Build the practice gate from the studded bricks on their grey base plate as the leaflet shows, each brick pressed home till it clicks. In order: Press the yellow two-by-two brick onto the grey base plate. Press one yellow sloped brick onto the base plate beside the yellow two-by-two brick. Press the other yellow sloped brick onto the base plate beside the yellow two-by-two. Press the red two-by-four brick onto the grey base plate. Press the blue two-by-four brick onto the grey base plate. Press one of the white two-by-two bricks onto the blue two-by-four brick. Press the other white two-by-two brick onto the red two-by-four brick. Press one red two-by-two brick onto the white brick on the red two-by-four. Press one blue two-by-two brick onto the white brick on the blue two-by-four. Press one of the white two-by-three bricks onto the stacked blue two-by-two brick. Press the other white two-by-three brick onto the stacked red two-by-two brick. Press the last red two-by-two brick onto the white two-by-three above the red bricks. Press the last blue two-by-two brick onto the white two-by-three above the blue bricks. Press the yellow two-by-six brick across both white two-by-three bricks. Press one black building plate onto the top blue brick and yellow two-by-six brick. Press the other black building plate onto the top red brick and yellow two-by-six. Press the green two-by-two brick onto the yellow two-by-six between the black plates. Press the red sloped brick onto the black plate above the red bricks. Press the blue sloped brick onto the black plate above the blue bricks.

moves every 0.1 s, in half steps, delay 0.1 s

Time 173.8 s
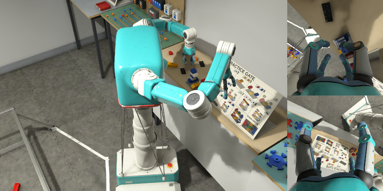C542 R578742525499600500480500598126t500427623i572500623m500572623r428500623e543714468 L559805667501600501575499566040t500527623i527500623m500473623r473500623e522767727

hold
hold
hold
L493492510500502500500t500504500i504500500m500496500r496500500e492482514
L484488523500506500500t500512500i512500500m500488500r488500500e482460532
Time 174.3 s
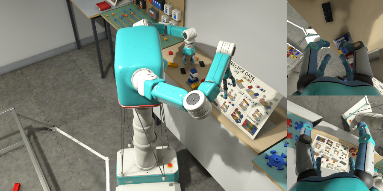C542 R578742525499600500480500598126t500427623i572500623m500572623r428500623e543714468 L558805667501600501576499566040t500527623i527500623m500473623r473500623e520774724

L472500539500510500500e460442550
L463520555500512500500e436444555
L456534566499514501500e414454552
L452542573497516500500e401460542
L449546576499518499500e398460534
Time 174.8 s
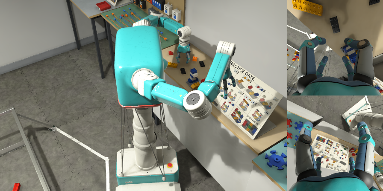C542 R578742525499600500480500598126t500427623i572500623m500572623r428500623e543714468 L550810681500600501582499557063t500539623i539500623m500462623r462500623e507761736

L448546574500518500500
L449546576500516500500
L452548573500516500500
L457548564500516500500
L465544552500514500500
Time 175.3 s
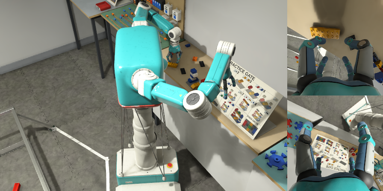C542 R578742525499600500480500598126t500427623i572500623m500572623r428500623e543714468 L536823701500600500590500543064t500539623i539500623m500461623r461500623e484746743

L476538535500510500500
L487532520500506500500
L495518509
L497504503
hold
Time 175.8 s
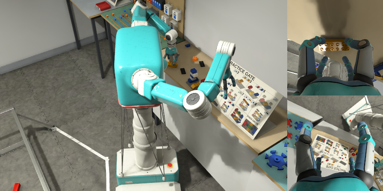C542 R578742526499600500480500598126t500427623i572500623m500572623r428500623e543714468 L532832708500600500593500536064t500539623i539500623m500461623r461500623e478744743

hold
hold
hold
hold
L501498499
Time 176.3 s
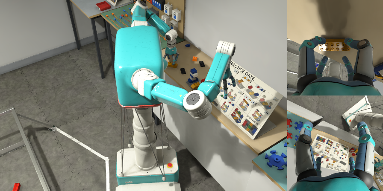C542 R578742525499600500480500598126t500427623i572500623m500572623r428500623e543714468 L532832708500600500593500536064t500539623i539500623m500461623r461500623e478744743

hold
hold
hold
L497510500
L496522502
